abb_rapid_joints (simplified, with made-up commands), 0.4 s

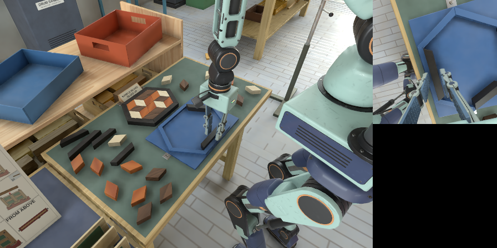R joints -32 43 2 136 -34 1 -39, 287 174 750, -1 1 -100, 96 27 0, 28. Torso joints 365. Base. Camera -96 584 1343, 56 -43 -71, -61 -79 0
MoveAbsJ [-31.5,43.0,1.9,136.2,-34.0,0.8,-38.9], v10, fine, tool0;
g_MoveTo 27.7;
Set_torso [364.9];
Set_base [0.0,0.0,0.0];

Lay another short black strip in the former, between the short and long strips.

MoveAbsJ [-28.9,39.7,5.2,136.4,-33.8,4.5,-39.1], v50, fine, tool0;
